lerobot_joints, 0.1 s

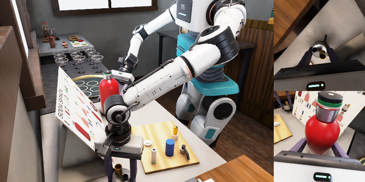R joints 57 20 -94 90 -161 31 -130, 526 106 816, 51 63 -59, 77 -63 0, 93. L joints 78 58 -110 55 102 -62 68, 487 539 771, 0 0 -100, 95 -30 0, 59. Torso joints 388. Base. Camera 487 972 1295, -11 -89 -45, -99 13 -2
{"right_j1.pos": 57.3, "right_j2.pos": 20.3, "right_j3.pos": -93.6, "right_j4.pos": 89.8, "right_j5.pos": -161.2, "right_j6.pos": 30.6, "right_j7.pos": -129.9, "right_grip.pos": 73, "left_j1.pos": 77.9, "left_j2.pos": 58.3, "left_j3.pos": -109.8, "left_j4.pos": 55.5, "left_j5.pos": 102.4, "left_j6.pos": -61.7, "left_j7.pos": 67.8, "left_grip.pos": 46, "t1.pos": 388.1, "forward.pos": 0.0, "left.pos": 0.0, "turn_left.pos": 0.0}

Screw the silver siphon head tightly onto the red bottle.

{"right_j1.pos": 57.3, "right_j2.pos": 20.3, "right_j3.pos": -93.6, "right_j4.pos": 89.9, "right_j5.pos": -161.3, "right_j6.pos": 30.5, "right_j7.pos": -129.8, "right_grip.pos": 65, "left_j1.pos": 82.5, "left_j2.pos": 61.3, "left_j3.pos": -109.2, "left_j4.pos": 60.7, "left_j5.pos": 99.7, "left_j6.pos": -65.8, "left_j7.pos": 70.1, "left_grip.pos": 38, "t1.pos": 388.3, "forward.pos": -0.1, "left.pos": -0.1, "turn_left.pos": 0.0}
